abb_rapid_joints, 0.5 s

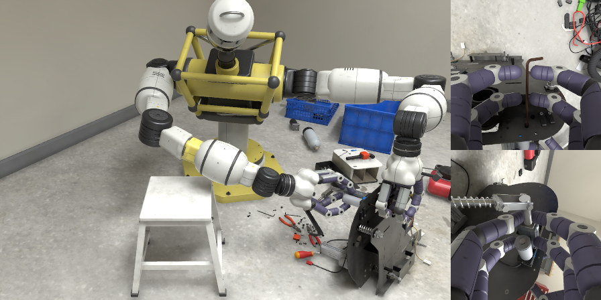R joints 112 -13 -106 69 -7 29 75, 600 532 347, -36 88 -29, -34 17 93, 12, tips 30 -15 234, 29 23 235, -29 28 234, -29 -31 234. L joints 151 79 -118 107 -91 87 -8, 741 704 375, 17 8 -98, 82 -57 9, 14, tips 29 20 211, 29 -20 210, -29 -20 210, -29 20 210. Torso joints 13. Camera 1892 290 1221, -86 -15 -49, -18 98 2
T_ROB_R: MoveAbsJ [112.4,-12.6,-105.6,68.6,-7.1,29.4,74.8], vmax, fine, tool0;
T_ROB_R: g_MoveTo 12.0;
T_ROB_R: Set_thumb [29.7,-14.9,233.8];
T_ROB_R: Set_index [29.5,22.7,234.6];
T_ROB_R: Set_middle [-29.5,27.8,234.0];
T_ROB_R: Set_ring [-29.5,-31.4,234.0];
T_ROB_L: MoveAbsJ [151.2,79.5,-118.5,107.1,-91.5,86.7,-8.2], vmax, fine, tool0;
T_ROB_L: g_MoveTo 14.1;
T_ROB_L: Set_thumb [29.4,19.8,210.9];
T_ROB_L: Set_index [29.5,-19.9,210.1];
T_ROB_L: Set_middle [-29.5,-19.8,210.0];
T_ROB_L: Set_ring [-29.5,19.7,210.3];
Set_torso [12.7];

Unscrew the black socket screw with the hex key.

T_ROB_R: MoveAbsJ [113.4,-13.0,-106.3,68.2,-7.0,30.1,75.8], vmax, fine, tool0;
T_ROB_R: g_MoveTo 0.3;
T_ROB_R: Set_thumb [30.3,6.1,224.6];
T_ROB_R: Set_index [28.5,-23.3,207.5];
T_ROB_R: Set_middle [-30.5,-4.3,221.9];
T_ROB_R: Set_ring [-30.5,6.7,217.9];
T_ROB_L: MoveAbsJ [144.0,100.8,-111.0,114.1,-85.1,57.6,-25.1], vmax, fine, tool0;
T_ROB_L: g_MoveTo 14.2;
T_ROB_L: Set_index [29.5,-20.0,210.0];
T_ROB_L: Set_middle [-29.5,-19.7,210.1];
T_ROB_L: Set_ring [-29.5,19.9,210.4];
